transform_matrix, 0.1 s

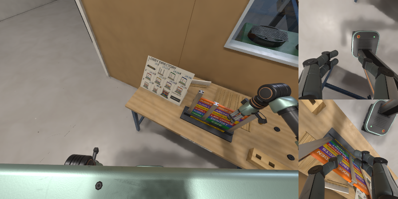R 406 -469 298, -2 4 -100, -35 94 5, 27, tips 0 -22 146, 12 21 147, -12 21 146. L 153 251 200, 0 3 -100, -4 -100 -3, 49, tips 0 34 146, 12 -32 146, -12 -32 146. Base. Camera 123 0 902, 55 1 -83, 2 -100 0
right matrix: -0.937 -0.347 -0.019 0.406 -0.348 0.937 0.041 -0.469 0.004 0.045 -0.999 0.298; gripper: 0.027; thumb: 0.000 -0.022 0.146; index: 0.012 0.021 0.147; middle: -0.012 0.021 0.146
left matrix: 0.999 -0.041 -0.002 0.153 -0.041 -0.999 0.032 0.251 -0.004 -0.032 -0.999 0.200; gripper: 0.049; thumb: 0.000 0.034 0.146; index: 0.012 -0.032 0.146; middle: -0.012 -0.032 0.146
base: 0.000 0.000 0.000

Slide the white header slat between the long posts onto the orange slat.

right matrix: -0.998 -0.067 -0.008 0.404 -0.067 0.997 0.046 -0.471 0.004 0.046 -0.999 0.299; thumb: 0.000 -0.023 0.146; index: 0.012 0.021 0.146
left matrix: 0.999 -0.041 -0.002 0.152 -0.040 -0.999 0.033 0.251 -0.004 -0.033 -0.999 0.200; gripper: 0.050; index: 0.012 -0.033 0.147; middle: -0.012 -0.033 0.147
